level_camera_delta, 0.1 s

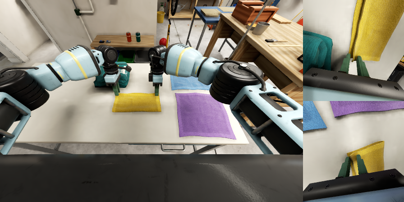R 30 454 381, 0 96 -27, 0 -27 -96, 20. L -199 452 381, 0 96 -27, 1 -27 -96, 20. Base. Head 0 55. Camera 1305, 0 82 57, 100 0 0

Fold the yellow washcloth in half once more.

R500501515514500500500 L499501515514500500500 B500500500
